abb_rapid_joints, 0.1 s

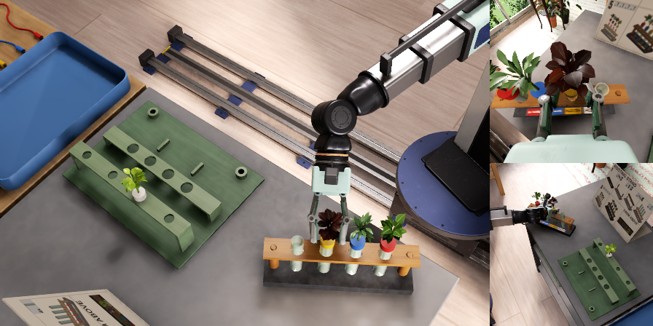R joints -4 84 81 82 51 -53 111, 780 194 160, 49 65 -57, 80 -60 0, 41. Torso joints 690. Base. Camera 1137 563 1164, -26 -50 -83, -85 53 -5
MoveAbsJ [-4.2,83.6,81.1,82.3,50.6,-53.0,110.8], vmax, fine, tool0;
g_MoveTo 40.8;
Set_torso [690.0];
Set_base [0.0,0.0,0.0];

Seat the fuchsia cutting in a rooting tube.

g_MoveTo 40.5;
